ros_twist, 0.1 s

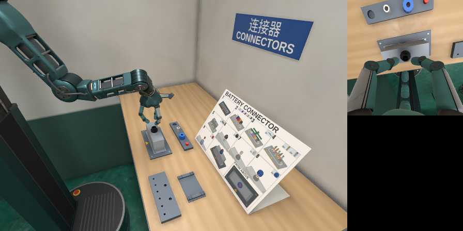R 517 -16 944, 0 0 -100, -57 -82 0, 33, tips 0 -25 153, 21 12 153, -22 13 152. Base. Camera 463 -704 1432, 18 81 -56, 97 -23 -2

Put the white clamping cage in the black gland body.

twist: {linear: {x: 0.000, y: 0.000, z: 0.000}, angular: {x: 0.00, y: 0.00, z: 0.00}}
gripper: {position: 0.033}
thumb: {thumb_x: 0.000, thumb_y: 0.000, thumb_z: 0.000}
index: {index_x: 0.000, index_y: 0.000, index_z: 0.000}
middle: {middle_x: 0.000, middle_y: 0.000, middle_z: 0.000}
cmd_vel: {linear: {x: 0.154, y: 0.001}, angular: {z: 0.13}}
